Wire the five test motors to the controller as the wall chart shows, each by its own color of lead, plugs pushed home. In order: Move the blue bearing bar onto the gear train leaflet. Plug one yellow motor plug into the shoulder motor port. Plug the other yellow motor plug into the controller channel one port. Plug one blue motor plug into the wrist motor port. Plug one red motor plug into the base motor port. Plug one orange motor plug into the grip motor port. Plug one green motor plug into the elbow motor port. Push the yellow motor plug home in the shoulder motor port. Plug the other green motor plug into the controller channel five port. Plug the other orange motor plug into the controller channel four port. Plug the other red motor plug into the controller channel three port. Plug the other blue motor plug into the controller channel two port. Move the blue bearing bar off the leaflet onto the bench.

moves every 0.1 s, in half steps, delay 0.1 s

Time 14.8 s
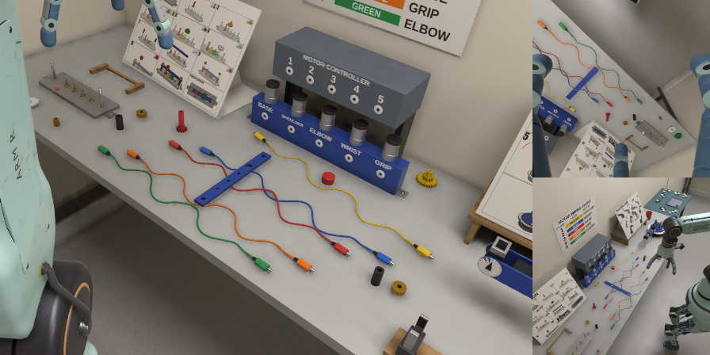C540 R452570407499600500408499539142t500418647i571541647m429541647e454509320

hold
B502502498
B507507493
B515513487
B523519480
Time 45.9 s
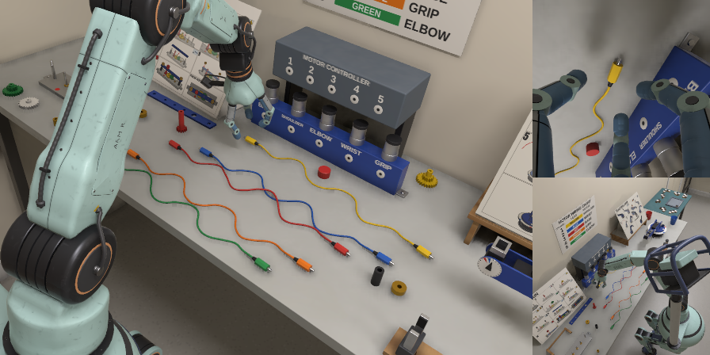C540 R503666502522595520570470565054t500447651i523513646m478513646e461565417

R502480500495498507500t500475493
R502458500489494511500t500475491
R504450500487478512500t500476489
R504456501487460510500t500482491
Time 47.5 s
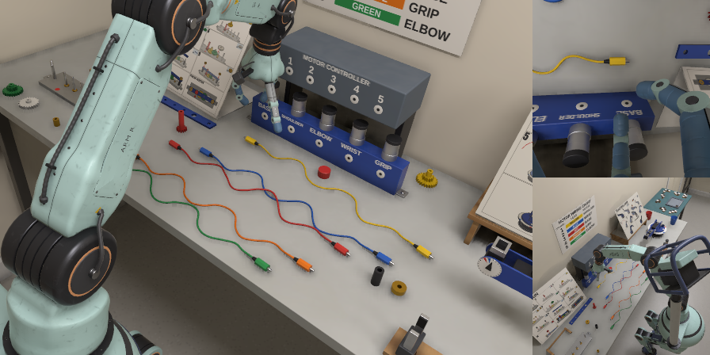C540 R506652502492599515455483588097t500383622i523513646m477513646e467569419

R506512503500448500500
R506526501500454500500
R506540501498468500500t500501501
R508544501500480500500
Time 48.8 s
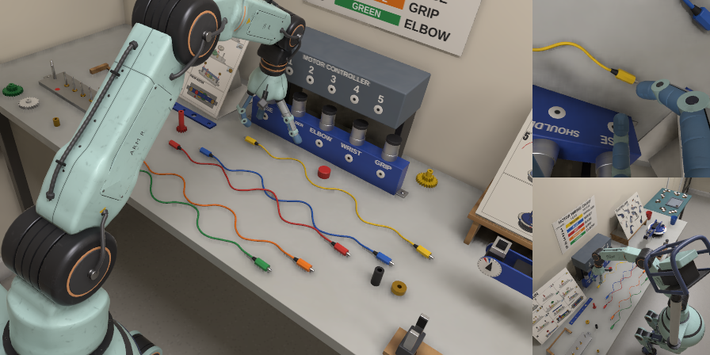C540 R507667502487599510423483561096t500385624i523513646m477513646e472576425

R500530496t500495496
R498516496t500495495
Rt500500499
R500500500t500501501
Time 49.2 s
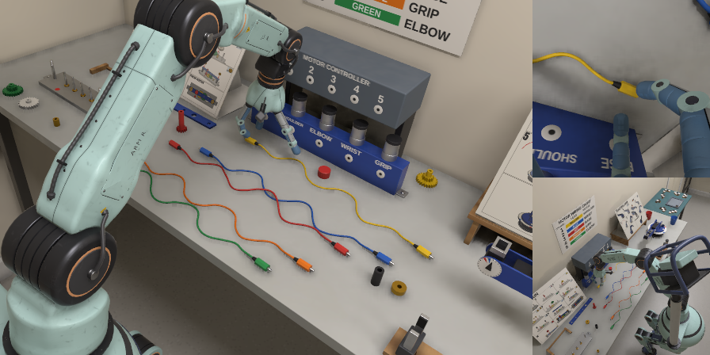C540 R507673501488599511423484562097t500383622i523513646m477513646e473577426

Rt500499499
R500502500
R500514500498498502500
R502524500498496502500
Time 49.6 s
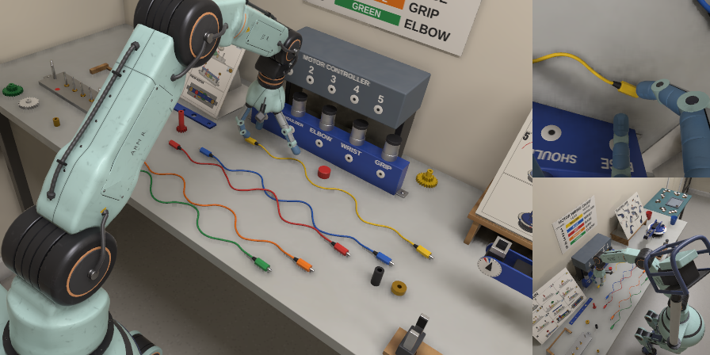C540 R507673501488599511423484562097t500383622i523513646m477513646e473577426

R502530500
R502526500
R500516500
R500506500
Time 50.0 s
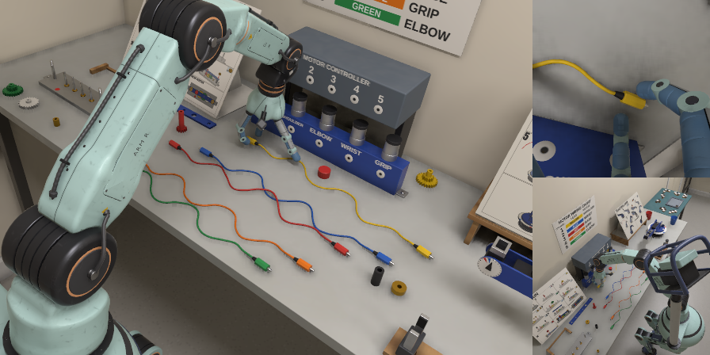C540 R508679501487599510422483560097t500382622i523513646m477513646e474579427

hold
hold
Ri493496501m507496501
hold
Ri493496501m507496501
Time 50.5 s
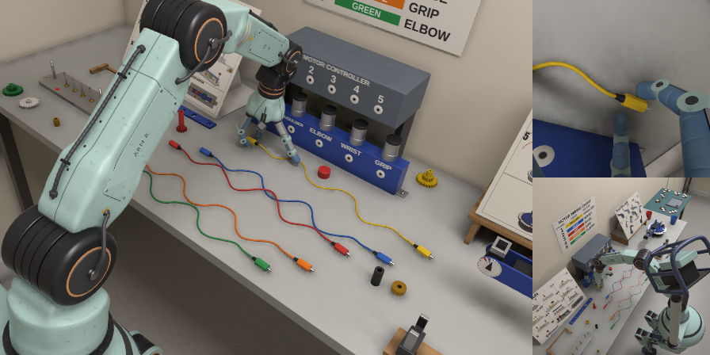C540 R508680501487599510422483561096t500382622i522512647m479512646e474579428

Ri491495500m508495500
Ri491495499m508496499
hold
Ri492496497m508496498
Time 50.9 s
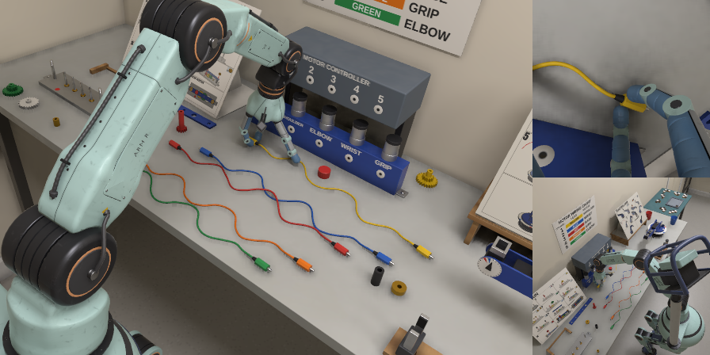C540 R508680501487599510422483561082t500382622i513507648m487507648e474579428

Ri488495495m512495496
Ri485495493m513496496
Ri483496492m515496494
Ri481497491m518497492
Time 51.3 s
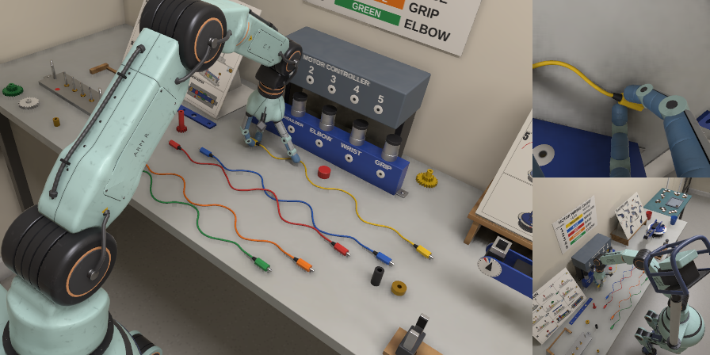C540 R507679501487599510422483561080t500382622i512504648m488505648e474579428

Ri480498490m519499491
Ri496504497m508503496
Ri504508499m502506498
Ri505508499m497507499
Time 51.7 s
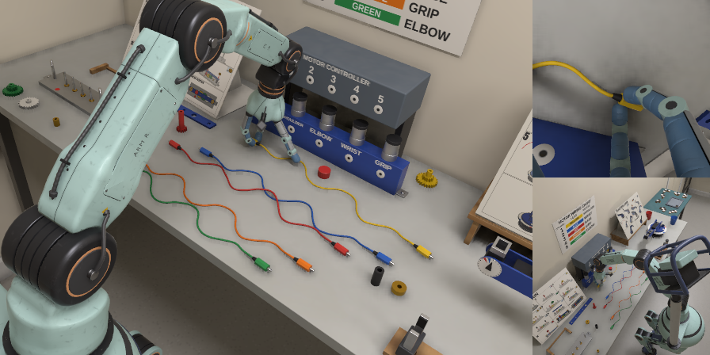C540 R508679501487599510422483561080t500382622i511505648m488505649e474579428

Ri507505499m492505500
Ri510502500m488501501
Ri504498501m495498501
Ri499498501m500498500
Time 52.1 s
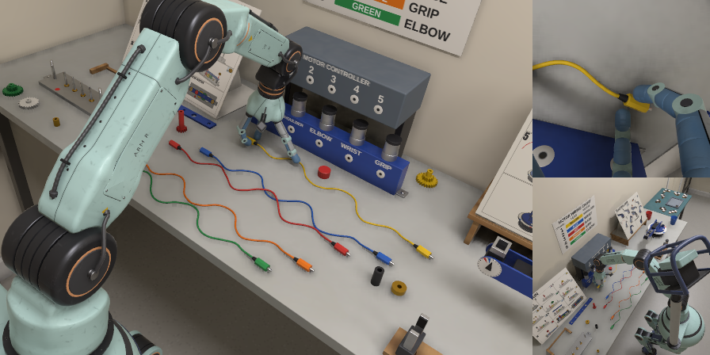C540 R508680501487599510422483561093t500382622i520513647m481512648e474579428

Ri496498500m503499499
hold
Rm501500499
hold
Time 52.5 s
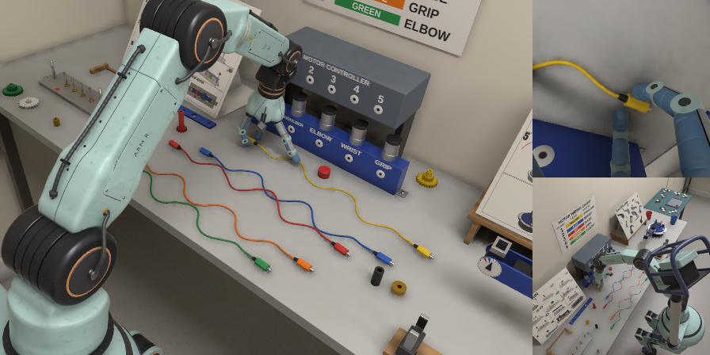C540 R508680501487599510422483561090t500382622i518510647m482510647e474579428

Rm500501499
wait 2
R498504500
R498506502
R498504502
hold
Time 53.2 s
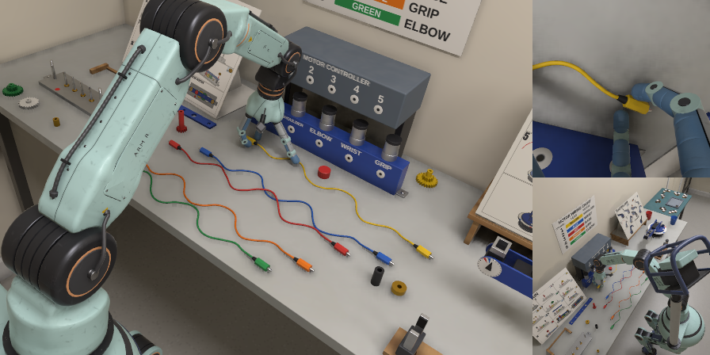C540 R507680501487599510422483561091t500382622i518510647m482511646e474580428

hold
Ri492496500m508495501
Rm507496501
Ri492495500m508495500
R500502500i492495499m509495498
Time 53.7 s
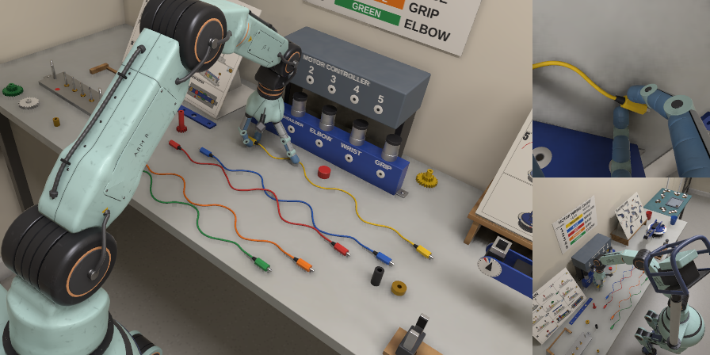C540 R507680501487599510422483561084t500382622i514508648m486508648e474580428

Ri490495498m510495498
Ri488494496m512495496
Ri485494493m515495494
Ri483494492m518495491
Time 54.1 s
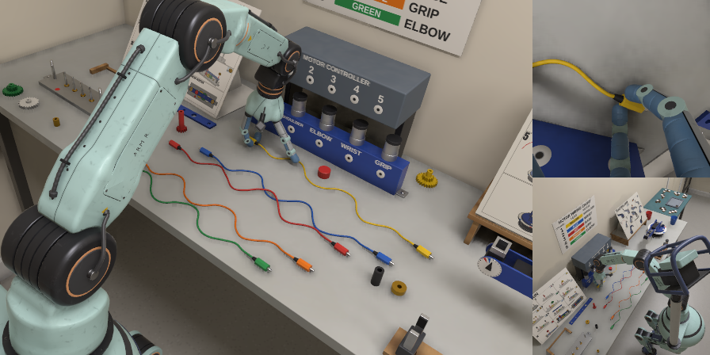C540 R507680501486599510422483561081t500382622i512506649m487505649e474580428

Ri483496492m519497491
Ri483498492m519499491
Ri482499492m520500491
Ri482501492m521501491
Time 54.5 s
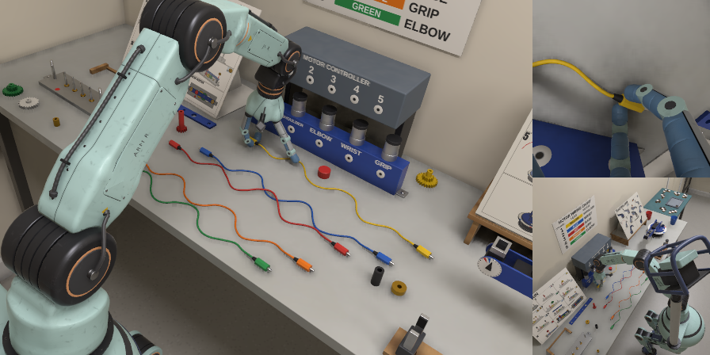C540 R507680501486599510422483561080t500382622i512505649m488505649e474580428

R502502498t500520516i487495484m513495484
R504486498t500547525m512494484
R505464495t500543520
R507444493t500534508
